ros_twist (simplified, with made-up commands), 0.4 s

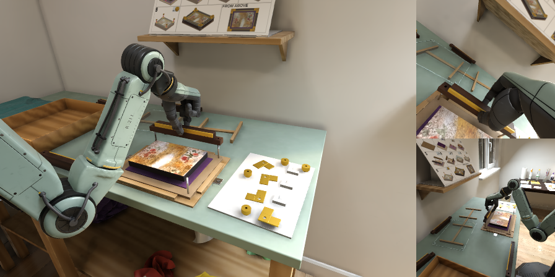R 460 -326 98, 11 -6 -99, 88 -46 12, 6, tips 19 39 148, 21 74 149, 8 54 76, -14 52 68. Base. Camera -224 -425 411, 89 4 -46, 2 -100 -3

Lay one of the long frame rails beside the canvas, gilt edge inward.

twist: {linear: {x: -0.001, y: 0.001, z: -0.026}, angular: {x: 0.00, y: 0.00, z: 0.00}}
gripper: {position: 0.000}
thumb: {thumb_x: 0.000, thumb_y: 0.000, thumb_z: 0.000}
index: {index_x: 0.000, index_y: 0.000, index_z: 0.000}
middle: {middle_x: 0.000, middle_y: 0.000, middle_z: 0.000}
ring: {ring_x: 0.000, ring_y: 0.000, ring_z: 0.000}
cmd_vel: {linear: {x: 0.000, y: 0.000}, angular: {z: 0.000}}
